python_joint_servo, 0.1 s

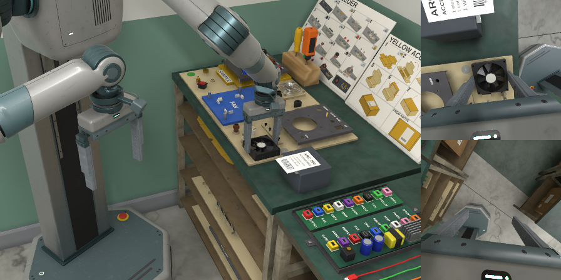R joints 67 49 -68 129 -100 102 -104, 467 -233 299, 0 0 -100, 0 -100 0, 128. L joints 82 -17 134 107 -63 -50 50, 457 381 33, 0 0 -100, -45 -89 0, 91. Torso joints 838. Base. Camera 1230 -819 1027, -52 64 -57, 77 64 1
right.servo_j([1.164, 0.862, -1.194, 2.257, -1.739, 1.779, -1.815])
right.gripper.move(0.128)
left.servo_j([1.427, -0.305, 2.337, 1.869, -1.101, -0.869, 0.876])
left.gripper.move(0.091)
torso.move(0.838)
base.move(0.000, 0.000, 0.000)

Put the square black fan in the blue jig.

left.servo_j([1.440, -0.309, 2.333, 1.885, -1.109, -0.874, 0.874])
left.gripper.move(0.087)
